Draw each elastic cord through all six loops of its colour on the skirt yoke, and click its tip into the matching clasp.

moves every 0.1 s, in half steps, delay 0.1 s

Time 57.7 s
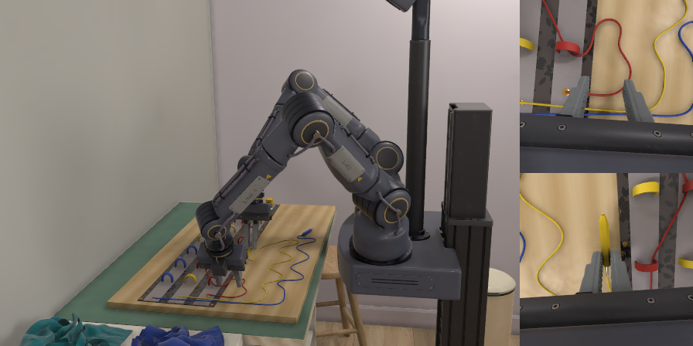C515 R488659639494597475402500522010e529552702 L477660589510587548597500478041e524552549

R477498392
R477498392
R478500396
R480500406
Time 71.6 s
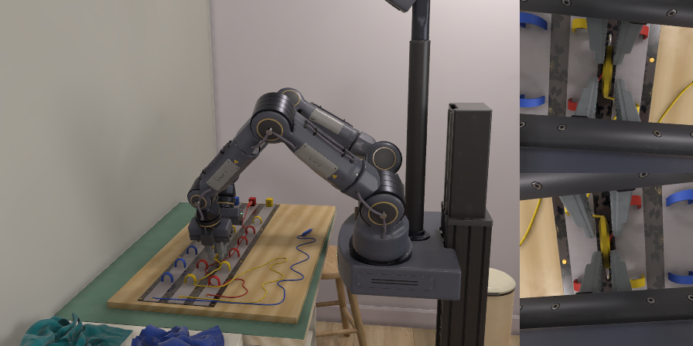C515 R467662644492593464403500523010e521567710 L465662636508593537597500478020e506555580

R473510508 L473512508
R488508503
L498502500
hold
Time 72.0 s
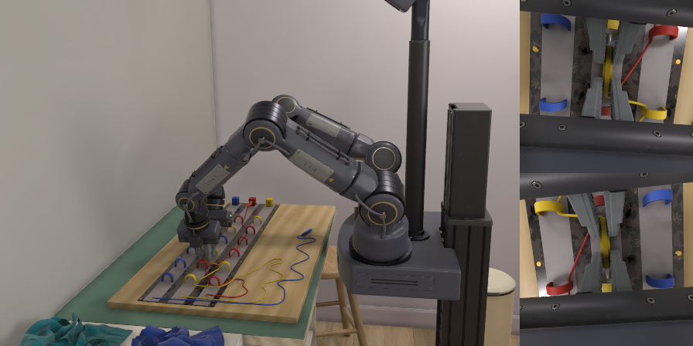C515 R459664646492593464403500522010e518572709 L457664638508593536597500477010e503560582

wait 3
R502498500
hold
hold
R500498500500500500531
hold
hold
R502498500
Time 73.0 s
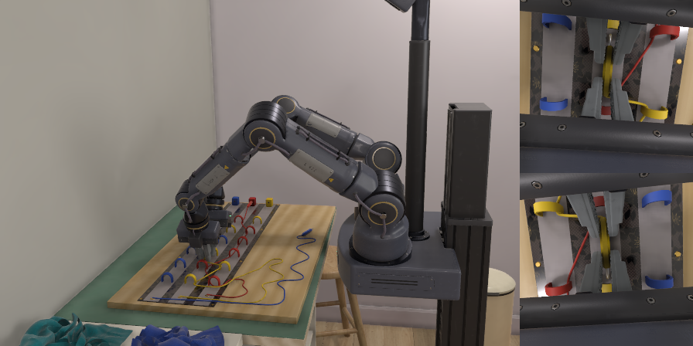C515 R459664645492593464403500522012e518572709 L457664637508593537597500478010e503560582

hold
hold
R506498519 L506500519
R515496550 L513500550e494500538
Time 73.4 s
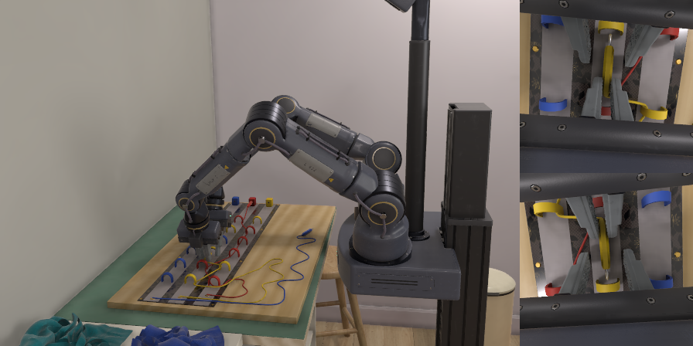C515 R459664645492593464403500522041e518572709 L457664638508593537597501478010e503560582

R517496568 L518500566
R515500560 L515500558
R511504534 L510500535
R506502511
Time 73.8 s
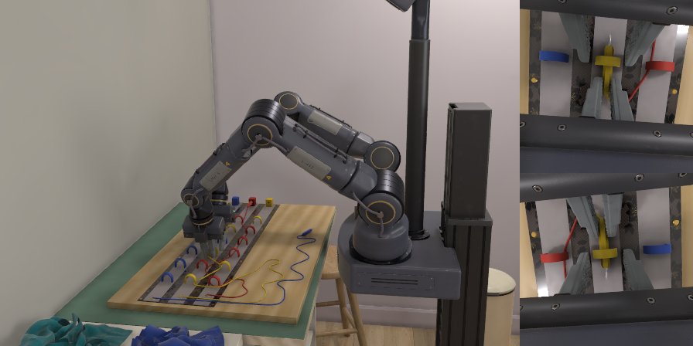C515 R461664657491593464403500523041e521570717 L460665648508593536597501478010e502559589

R502500502
hold
L502498500
R502500500500500500460
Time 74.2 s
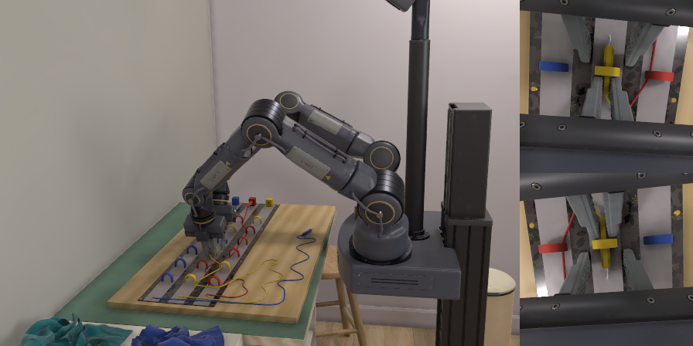C515 R462665658492593464403500522041e522570718 L460665650508593536597501478010e502560590

hold
R502500502
hold
hold
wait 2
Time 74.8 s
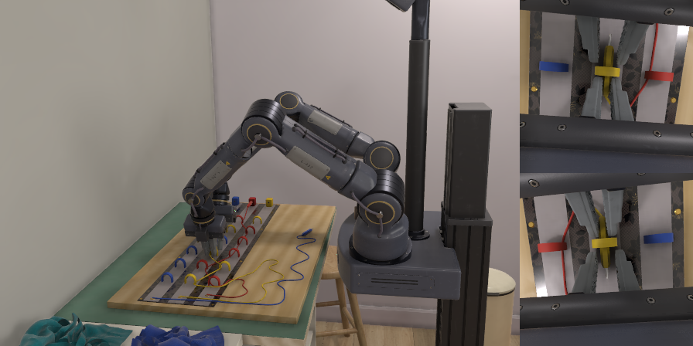C515 R462665658492593464403500522014e522570718 L460665650508593536597501478010e502559590

hold
hold
L502498500500500500531
hold
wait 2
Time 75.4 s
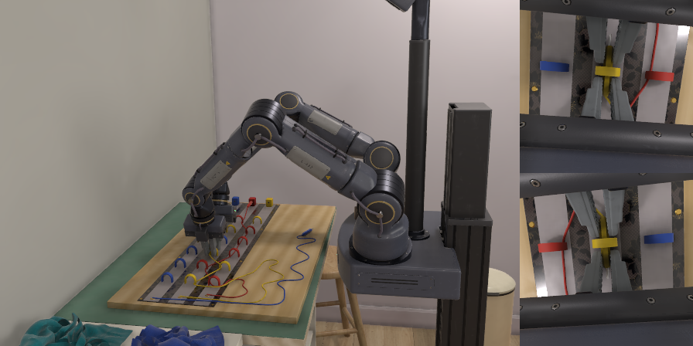C515 R462665658492593464403500522010e522570718 L460665650508593537597501478010e502559590

hold
hold
R505498515 L506498517
R514498544 L512494545
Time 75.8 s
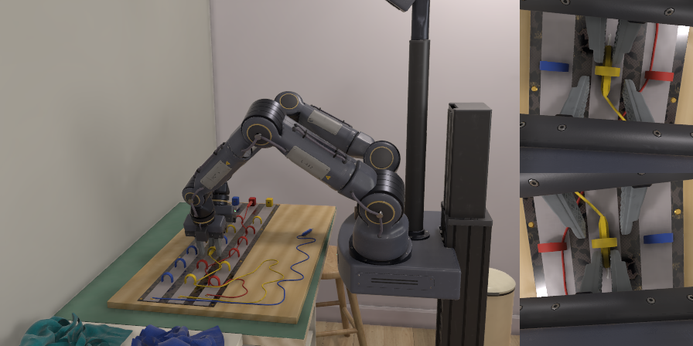C515 R462665658492593464403500522010e522570718 L460665650508593537597501478041e502559590

R517500560 L517496558
R513500552 L515500552
R509498531 L509502531
L503500512
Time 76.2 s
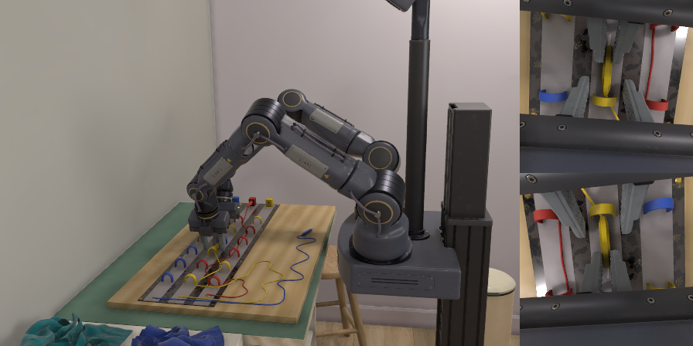C515 R464665667492593463403500522010e526569725 L462664659508593536597501478041e502560596

hold
R502500498
hold
hold
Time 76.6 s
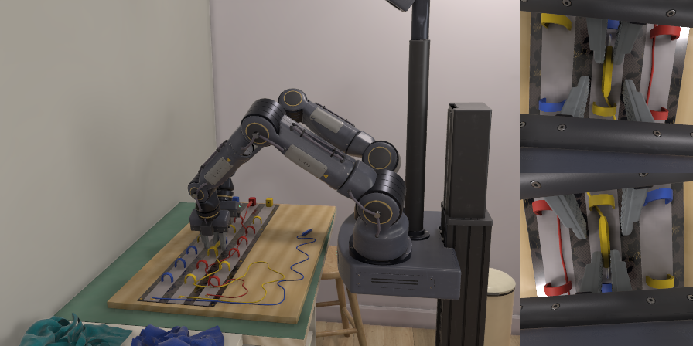C515 R464665670492593464403500522010e526569726 L463665661508593536597501478041e502560598

hold
L502500498
hold
L502498498
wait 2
R494492501 L494494501500500500460
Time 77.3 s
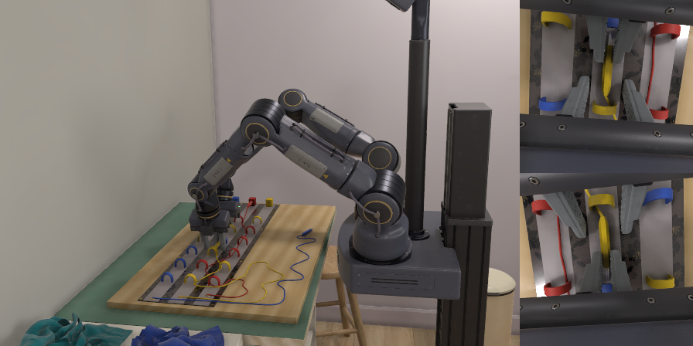C515 R464665670492593464403500522010e526569726 L463665661508593536597501478041e502560597

R484488503 L484488503
R469484507 L469484507
R457486509 L457486509
R447492511 L450494513
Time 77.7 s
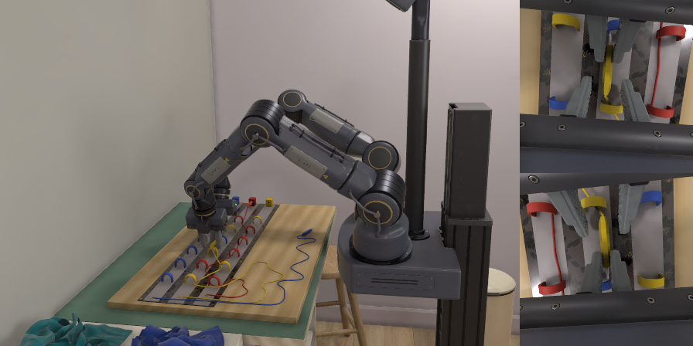C515 R461663670492593464403500522010e525570725 L459663662508593536597501478028e501561598

R447500511 L448500513
R459508509 L461508510
R475510505 L475510507
R488508503 L491508504
